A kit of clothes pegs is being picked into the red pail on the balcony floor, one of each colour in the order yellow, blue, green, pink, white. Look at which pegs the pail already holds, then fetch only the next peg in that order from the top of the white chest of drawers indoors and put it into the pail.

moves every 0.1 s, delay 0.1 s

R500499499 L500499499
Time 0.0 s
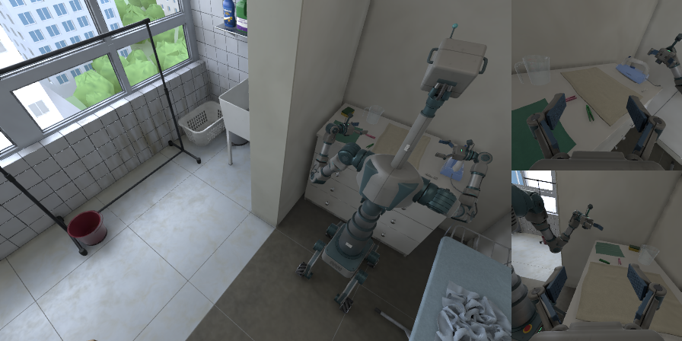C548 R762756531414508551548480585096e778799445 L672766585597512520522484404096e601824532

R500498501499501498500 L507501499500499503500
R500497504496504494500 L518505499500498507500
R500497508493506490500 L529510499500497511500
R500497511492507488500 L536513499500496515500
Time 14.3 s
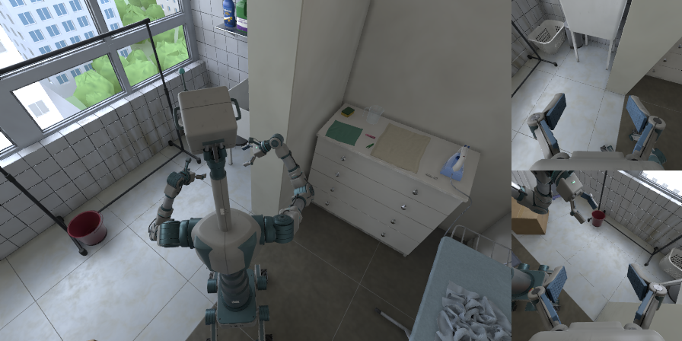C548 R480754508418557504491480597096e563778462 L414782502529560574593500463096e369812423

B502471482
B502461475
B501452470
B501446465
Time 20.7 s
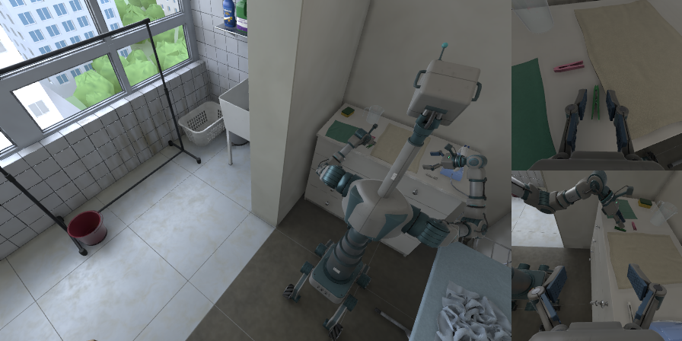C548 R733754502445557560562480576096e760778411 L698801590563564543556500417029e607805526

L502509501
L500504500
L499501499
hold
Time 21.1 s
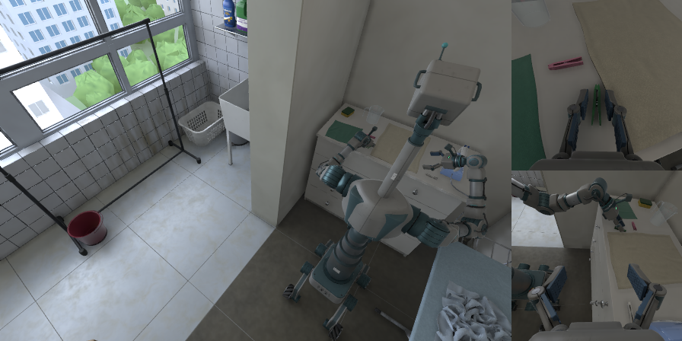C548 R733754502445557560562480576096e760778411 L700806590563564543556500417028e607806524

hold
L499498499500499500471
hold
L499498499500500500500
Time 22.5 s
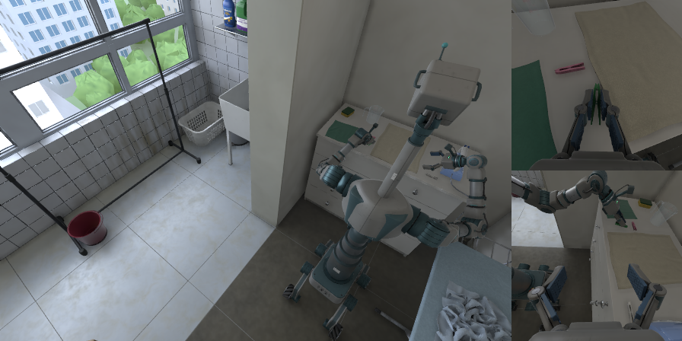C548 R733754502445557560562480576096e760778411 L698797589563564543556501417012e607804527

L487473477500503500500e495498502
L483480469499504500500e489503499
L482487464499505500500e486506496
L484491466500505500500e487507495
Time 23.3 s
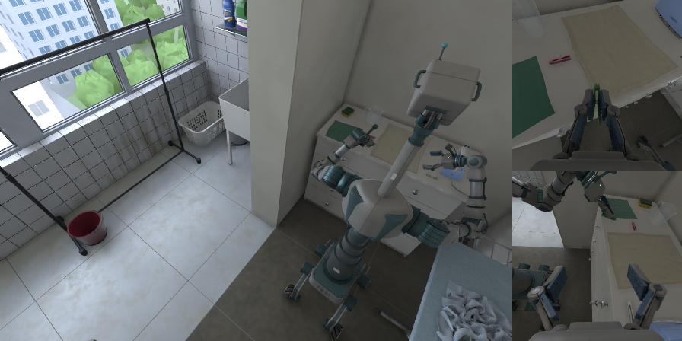C548 R733754502445557560562480576096e760778411 L687785569567564537548500412012e599806525

hold
hold
hold
B498500500
B494502501
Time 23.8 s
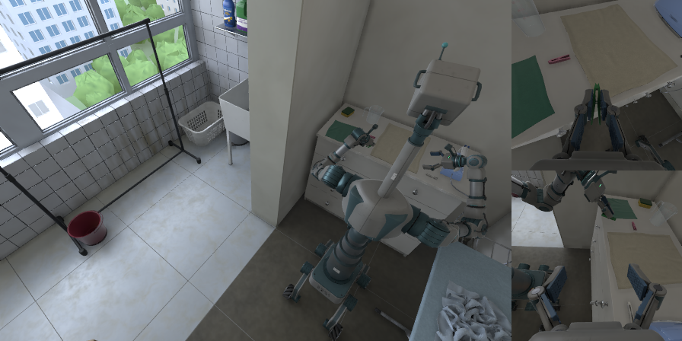C548 R733754502445557560562480576096e760778411 L687785569567564537548500412012e600806526

B487506502
B479509503
B472511504
L495498500500500499500 B465514505
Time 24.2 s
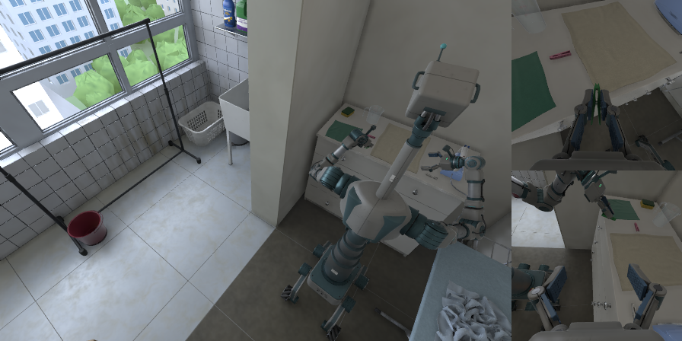C548 R728755500444557560561480576096e755778409 L682785566567565537548500413012e594806523

B459516505
B454518506
B450520507
B444522508
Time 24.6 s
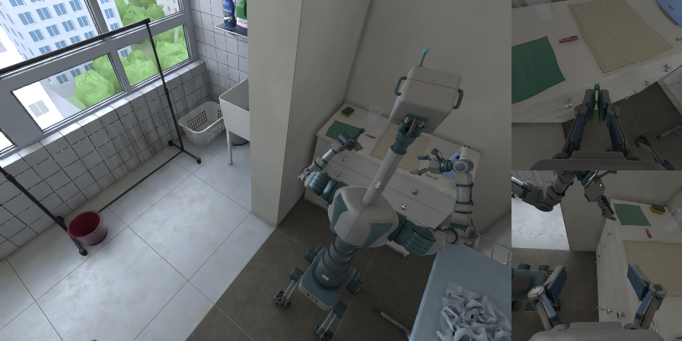C548 R709754493443557559560480577096e738778403 L662785558567564538550500413012e575806513

B441523509
B438524509
B437525509
B435525509
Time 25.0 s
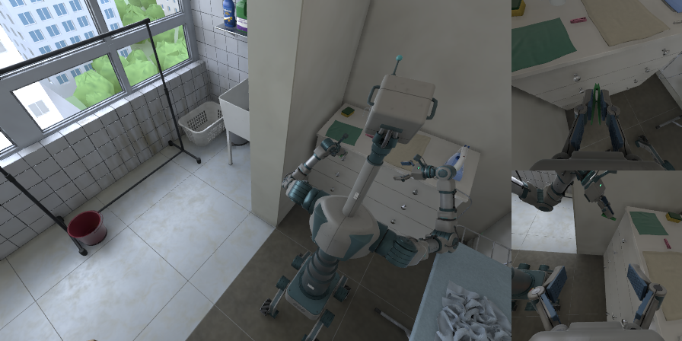C548 R682754482442557558558480579096e714778392 L634785546566564540552500415012e548806499

B435525509
B435525509
B437525509
B439524509
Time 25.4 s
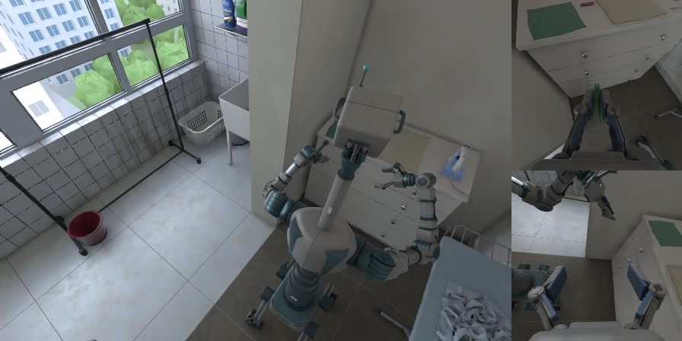C548 R653754469440557556556480580096e687778380 L602785532565564542554500416012e518806482

B442523508
B445521508
B450519507
B455518506
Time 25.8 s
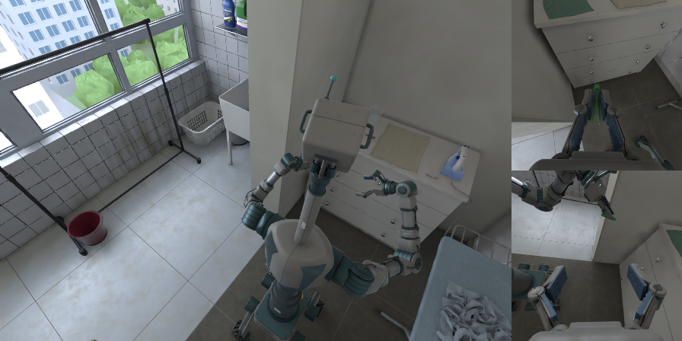C548 R627754457439557554554480582096e663778368 L574785518563564543557500418012e492806466

B461516506
B466513505
B473511504
B480508503
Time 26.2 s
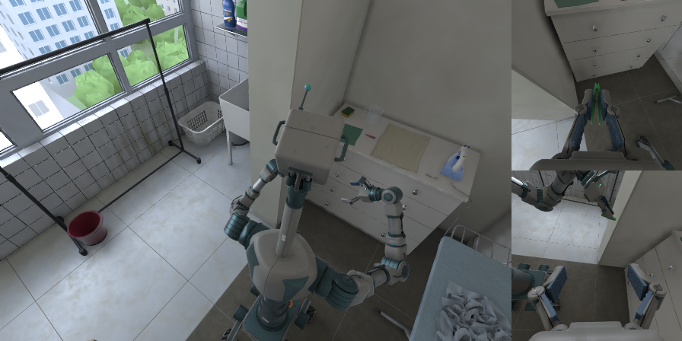C548 R609754448438557553552480583096e647778360 L555785508563564544558500419012e474806454

B487505502
B494502501
B499505502
B500515507
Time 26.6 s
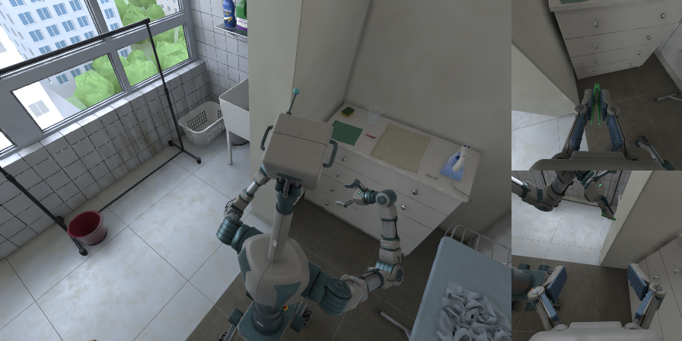C548 R602754444437557553552480583096e641778357 L549785504562564545559500419012e468806450

B499527513
B497539519
B496549523
B496556527
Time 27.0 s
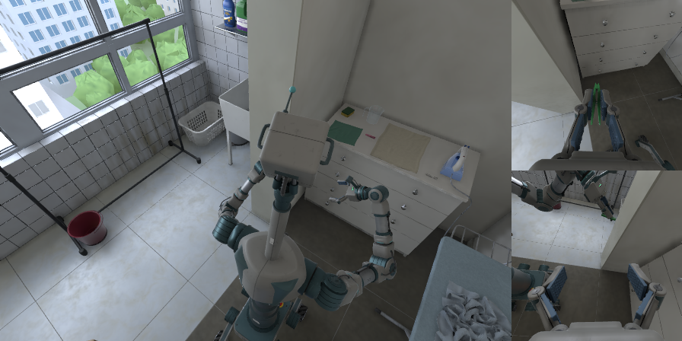C548 R592754452435556551549480585096e631778368 L536785510560565548562501421012e454806453

B495559530
B495560531
L502497497 B495560531
B495559530
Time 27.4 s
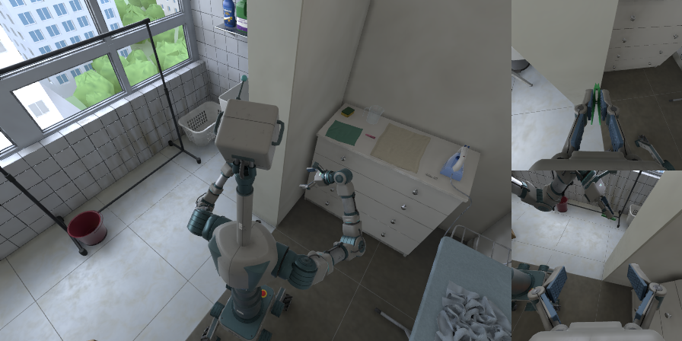C548 R556754472431558544540480589096e606778391 L495786525556564552569499427012e421806460

B495553527
B496547524
B497538519
B498527513
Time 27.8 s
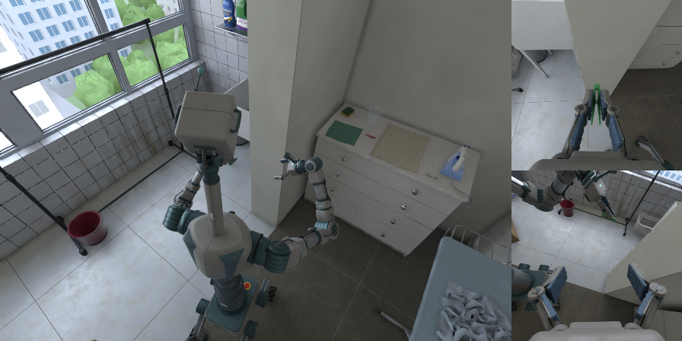C548 R524754486428558538533480592096e581778409 L459786534552564557574499433012e392806463

B499515508
B500505503
B502503502
B505507505
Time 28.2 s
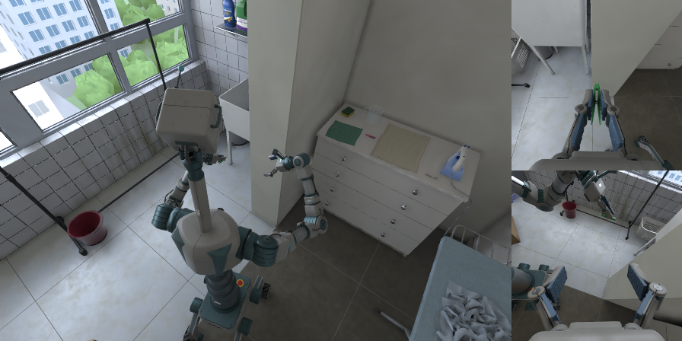C548 R514754490427558536530480593096e573778414 L447786536550564558576499435012e383806464

B508513508
B511519510
B514523513
B517526516
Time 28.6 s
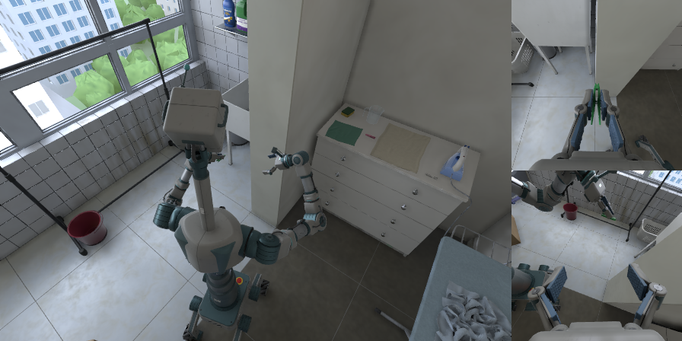C548 R510754496425557535528480594096e568778422 L443785540548564560578501437012e376806467

B519529519
B521532521
B524536523
B526540526
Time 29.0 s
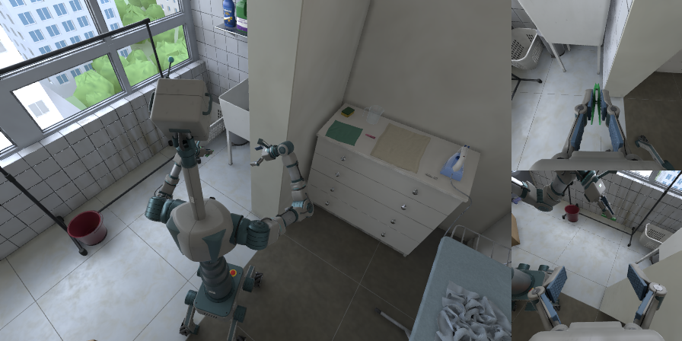C548 R492754511424557530523480595096e556778441 L422785552545564562581500442012e361806474

B527544528
B529547530
B531550532
B533552533
